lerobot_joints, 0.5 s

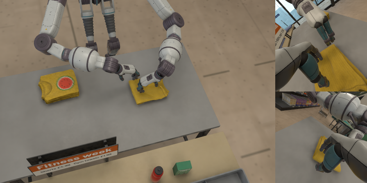R joints 86 31 -68 94 89 -65 -38, 696 43 90, 0 4 -100, 0 100 4, 53, tips 21 21 153, 30 95 154, 6 95 154. L joints 80 32 -48 77 81 -86 -57, 790 154 71, -1 12 -99, 0 99 12, 76, tips 21 4 153, 30 -92 154, 6 -92 154. Torso joints 460. Base. Camera 1715 -312 1795, -46 20 -87, 27 96 7
{"right_j1.pos": 86.3, "right_j2.pos": 31.0, "right_j3.pos": -68.2, "right_j4.pos": 93.7, "right_j5.pos": 88.7, "right_j6.pos": -64.6, "right_j7.pos": -37.7, "right_grip.pos": 45, "right_thumb_x.pos": 21.4, "right_thumb_y.pos": 21.2, "right_thumb_z.pos": 153.3, "right_index_x.pos": 29.6, "right_index_y.pos": 94.9, "right_index_z.pos": 154.5, "right_middle_x.pos": 5.8, "right_middle_y.pos": 94.6, "right_middle_z.pos": 154.4, "left_j1.pos": 79.6, "left_j2.pos": 31.5, "left_j3.pos": -48.0, "left_j4.pos": 77.2, "left_j5.pos": 81.3, "left_j6.pos": -85.9, "left_j7.pos": -57.3, "left_grip.pos": 64, "left_thumb_x.pos": 21.2, "left_thumb_y.pos": 4.2, "left_thumb_z.pos": 153.0, "left_index_x.pos": 29.8, "left_index_y.pos": -92.4, "left_index_z.pos": 154.4, "left_middle_x.pos": 5.8, "left_middle_y.pos": -92.3, "left_middle_z.pos": 154.1, "t1.pos": 460.3, "forward.pos": 0.0, "left.pos": 0.0, "turn_left.pos": 0.0}

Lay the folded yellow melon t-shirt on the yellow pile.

{"right_j1.pos": 84.2, "right_j2.pos": 29.2, "right_j3.pos": -66.9, "right_j4.pos": 91.5, "right_j5.pos": 89.6, "right_j6.pos": -61.6, "right_j7.pos": -40.5, "right_grip.pos": 37, "right_thumb_x.pos": 21.4, "right_thumb_y.pos": 24.3, "right_thumb_z.pos": 153.1, "right_index_x.pos": 29.6, "right_index_y.pos": 92.3, "right_index_z.pos": 154.2, "right_middle_x.pos": 5.8, "right_middle_y.pos": 93.7, "right_middle_z.pos": 155.2, "left_j1.pos": 82.6, "left_j2.pos": 26.0, "left_j3.pos": -49.1, "left_j4.pos": 70.4, "left_j5.pos": 79.5, "left_j6.pos": -85.6, "left_j7.pos": -58.2, "left_grip.pos": 48, "left_thumb_x.pos": 21.5, "left_thumb_y.pos": -17.1, "left_thumb_z.pos": 153.2, "left_index_x.pos": 29.8, "left_index_y.pos": -92.7, "left_index_z.pos": 154.3, "left_middle_x.pos": 5.9, "left_middle_y.pos": -92.6, "left_middle_z.pos": 154.0, "t1.pos": 460.3, "forward.pos": 0.0, "left.pos": 0.0, "turn_left.pos": 0.0}
